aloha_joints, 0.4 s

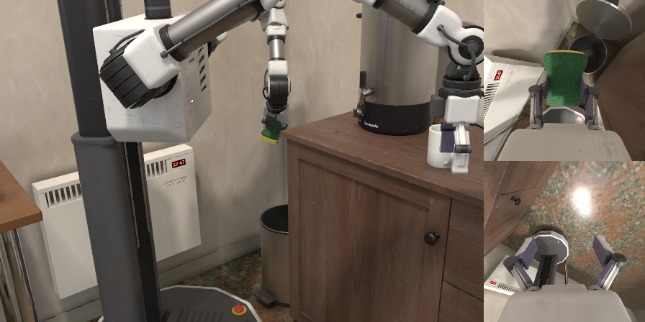R joints 125 0 67 0 -58 0, 680 -247 939, 0 0 -100, 0 -100 0, 96. L joints 124 61 137 54 74 -28, 262 516 756, -14 55 -82, 93 -21 -30, 49. Torso joints 599. Camera 450 -1175 1301, -17 92 -36, 99 16 -5
[2.173, 1.056, 2.392, 0.937, 1.298, -0.483, 0.51, 2.180, 0.001, 1.171, 0.000, -1.007, -0.001, 1.00, 0.599]

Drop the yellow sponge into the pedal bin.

[1.761, 0.992, 2.194, 0.451, 1.169, -0.275, 0.48, 2.180, 0.001, 1.170, 0.000, -1.008, -0.001, 1.00, 0.599]
